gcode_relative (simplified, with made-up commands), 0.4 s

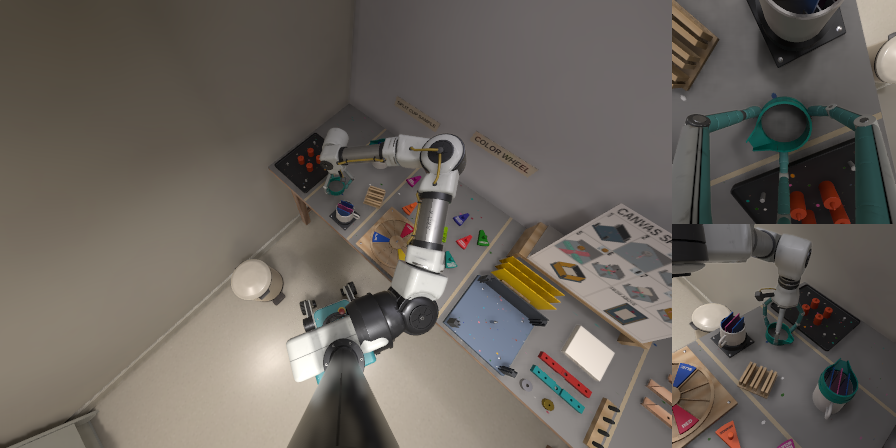R 623 -217 861, 0 0 -100, 50 86 0, 80, tips 0 -46 199, 40 24 199, -40 23 199. Base. Camera 110 -27 1783, 34 -12 -93, -35 -94 0

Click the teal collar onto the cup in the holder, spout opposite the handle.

G91 G1 X0.1 Y-0.6 Z6.3 A0.0 B0.0 C0.0 S60.6
M100 (thumb) 0.0 30.9 -7.9
M100 (index) -39.0 -22.8 -12.4
M100 (middle) 38.7 -22.0 -11.9
